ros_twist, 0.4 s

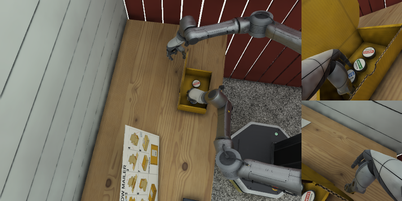R 724 -375 123, -32 22 -92, 95 7 -32, 37, tips 13 14 134, 16 87 136, 7 47 80, -11 44 71. L 591 -180 18, 1 0 -100, -93 37 -1, 46, tips 12 -7 134, 16 -93 136, 7 -47 78, -11 -43 70. Base. Camera 659 328 1388, 13 -31 -94, -98 -18 -7

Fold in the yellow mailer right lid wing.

right_twist: {linear: {x: -0.057, y: -0.001, z: 0.001}, angular: {x: 0.08, y: -0.15, z: 0.00}}
right_gripper: {position: 0.037}
right_thumb: {thumb_x: 0.000, thumb_y: 0.000, thumb_z: 0.000}
right_index: {index_x: 0.000, index_y: 0.000, index_z: 0.000}
right_middle: {middle_x: 0.000, middle_y: 0.000, middle_z: 0.000}
right_ring: {ring_x: 0.000, ring_y: 0.000, ring_z: 0.000}
left_twist: {linear: {x: 0.000, y: 0.000, z: 0.000}, angular: {x: 0.00, y: 0.00, z: 0.00}}
left_gripper: {position: 0.032}
left_thumb: {thumb_x: 0.000, thumb_y: -0.003, thumb_z: -0.001}
left_index: {index_x: 0.000, index_y: 0.003, index_z: 0.001}
left_middle: {middle_x: 0.000, middle_y: 0.000, middle_z: -0.004}
left_ring: {ring_x: 0.000, ring_y: -0.002, ring_z: -0.004}
cmd_vel: {linear: {x: 0.000, y: 0.000}, angular: {z: 0.000}}
